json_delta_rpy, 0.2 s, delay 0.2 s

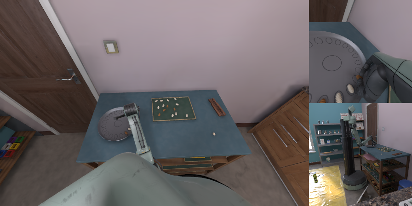R 213 550 846, -3 -10 -99, 39 92 -10, 1, tips 22 40 129, 24 68 131, 8 53 78, -14 51 69. Base. Camera 74 64 1602, 37 53 -76, 82 -58 0

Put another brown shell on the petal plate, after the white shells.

{"arm": {"position": {"x": -0.3, "y": 0.2, "z": -4.7}, "grip": 0.00, "thumb": {"thumb_x": -0.2, "thumb_y": -2.8, "thumb_z": 1.5}, "index": {"index_x": -0.8, "index_y": 2.9, "index_z": 1.5}}}
